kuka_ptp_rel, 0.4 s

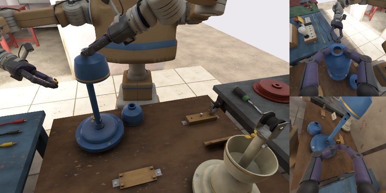R joints 69 80 -64 104 -39 41 117, 419 -281 958, 28 87 -41, 86 -4 51, 0, tips 0 -5 145, 0 7 146. L joints 110 -2 -84 47 -53 51 155, 446 -127 1092, -20 -84 -51, -97 23 1, 28, tips 0 21 145, 0 -23 146. Torso joints 394. Base. Camera 889 9 1263, -79 3 -61, 4 100 1

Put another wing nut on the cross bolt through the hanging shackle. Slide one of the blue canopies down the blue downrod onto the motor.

R: PTP_REL {A1 -2.18, A2 1.51, A3 2.34, A4 1.59, A5 4.88, A6 1.07, A7 14.93}
R: SET_thumb({thumb_x 0.0, thumb_y -2.6, thumb_z 1.8})
R: SET_index({index_x 0.0, index_y 1.9, index_z 2.9})
L: PTP_REL {A1 -6.53, A2 -0.53, A3 0.91, A4 2.71, A5 1.77, A6 -6.02, A7 -2.29}
L: GRIP(13.1)
